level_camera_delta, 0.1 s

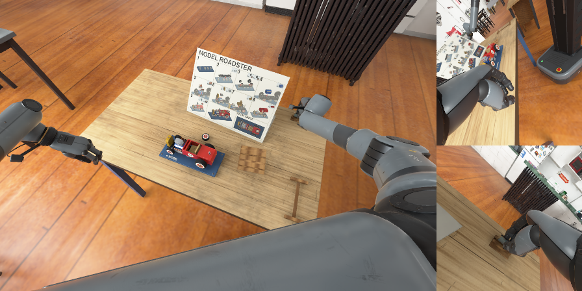R 398 698 621, 3 100 9, 31 -9 95, 0, tips 17 39 123, 24 55 124, 6 54 124, -13 41 63. L -486 631 332, 0 100 -1, -100 0 -5, 11, tips 17 -41 123, 25 -68 125, 6 -68 125, -14 -43 56. Base. Head -13 58. Camera 735, 0 85 53, 100 0 0

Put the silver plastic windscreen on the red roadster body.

R500496500t501508497i500496498m500496498r500500498 L500500500500500500499t500500500i500501501r500500500 B500500500 E501500
